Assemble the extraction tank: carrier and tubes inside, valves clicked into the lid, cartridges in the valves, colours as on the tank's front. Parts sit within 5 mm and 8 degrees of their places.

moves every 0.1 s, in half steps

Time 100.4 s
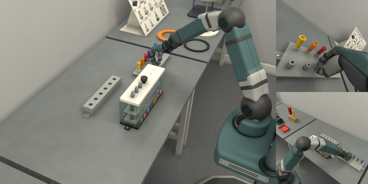C539 R531726596496600506444493582007t515534625i524556626m507557626e592624513

Rt500501500i500497500m500499500
R500502500t501508497i499498498m499496498
Rt501515496i498496498m499494497
Rt501513496
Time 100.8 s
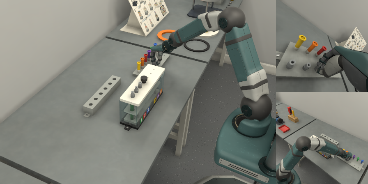C539 R531726596496600506444493582005t515535624i524555625m506556625e592624513

R500490500i499495498
R500470497
R498444490
R496424478500498500500
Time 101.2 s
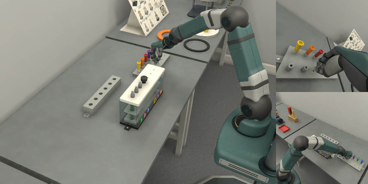C539 R530718595496600506443493582004t515536624i524555625m506556625e594621510

R494418462500494500500
R488420444500492500500
R485426430499490499500
R484434422499488499500t500512496i498494498m500494497
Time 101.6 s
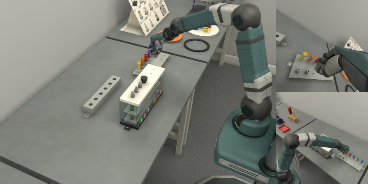C539 R528701583496600506438493578004t515536624i524555625m506556625e600614498

R483444415500486500500t500514495i498493497m500493497
R479450409500484500500t501515495i498492497
R479456406499484499500
R479460403499482499500
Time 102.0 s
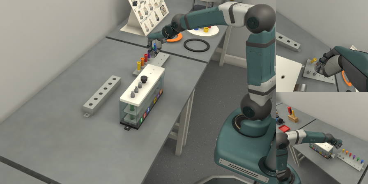C539 R525692566496600506431493572004t515536624i524555625m507556625e607610486

R479464403500482500500
R478464402500482500500
R477468399499480499500
R476472398499480499500
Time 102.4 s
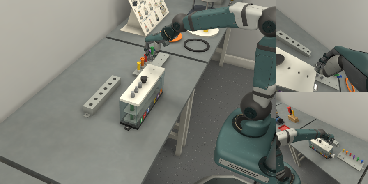C539 R521685546495600505421493561004t515537624i524555625m507556625e615608476

R478488402499480499500
R479510409500480500500
R483528429500484500500
R489536458
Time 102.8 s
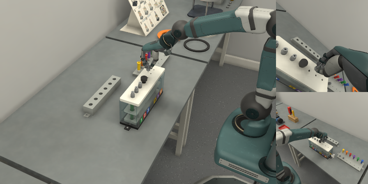C539 R518686528495600505413493549004t515537624i524555625m507556625e619608472

R493530483497498500500
R495516493
R498504496500500500500
hold
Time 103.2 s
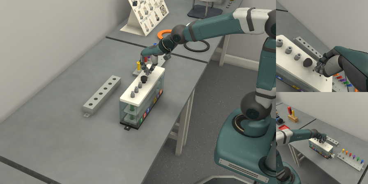C539 R517690526495600504413493549004t515537624i524555625m507556625e618608472

hold
R500502497503496500500
R501504496506492500500
R501506499506494500500
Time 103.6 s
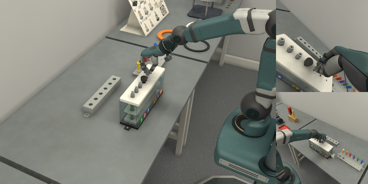C539 R517690526495600506412492546004t515537624i524555625m507556625e619608472

R500508500
R500510500
R500512500
R500518500
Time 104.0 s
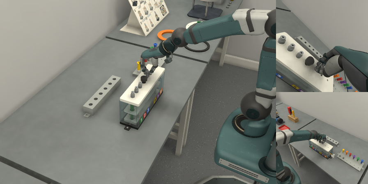C539 R517692526494600507411492546004t515537624i524555625m507556625e618608472

R500526500
R501530499
R501532499
R501526499
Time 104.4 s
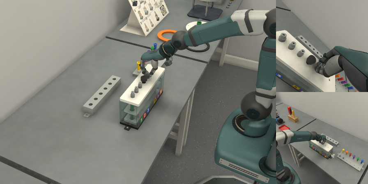C539 R517695526493599507411491546004t515536624i524554625m507555624e617607473

hold
R501524499498500496500
hold
R501522499t501512496i499495498m499495498
R501510499t500504499i500498500m500498500
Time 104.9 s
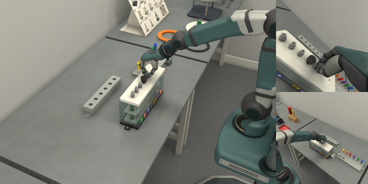C539 R517695526494600507411491545004t515536624i524554625m506556624e617608473

R501496499t500499500i500501500m500501500
R500494500t500496500i500503500m500503500
R501492501t500495500i500505500m500505500
R502478510500502500500t500491500i500512500m500510500
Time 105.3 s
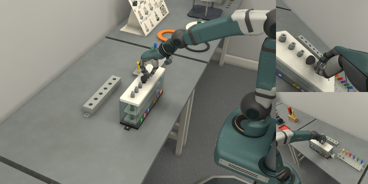C539 R517693526495600507411492546013t515532624i524559625m506560624e618608473

R504466522500506500500t500494500i499510500
R507470552500512500500i499506500m500505501
R510486582497520500500
R513504600497524500500
